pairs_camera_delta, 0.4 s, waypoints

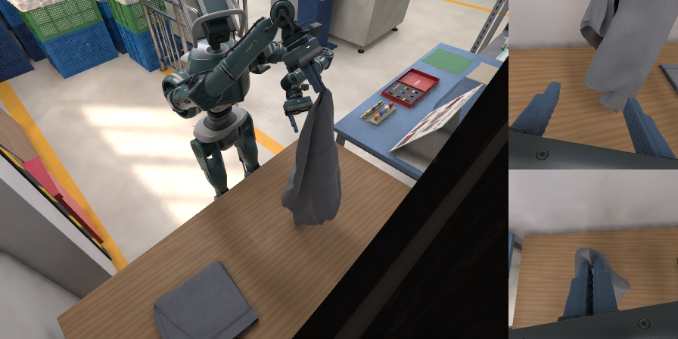R 178 -227 804, 51 82 26, -63 56 -54, 3. L 206 -171 1178, 28 94 -21, -95 25 -16, 70. Base. Camera 1945, -5 -65 -76

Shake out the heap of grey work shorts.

R: position x=-1 y=-1 z=+0 rotation rx=-0.1 ry=+0.2 rz=+0.0 grip=-2 | L: position x=+0 y=+0 z=+0 | base forward=+0 left=+0 turn_left=+0.0
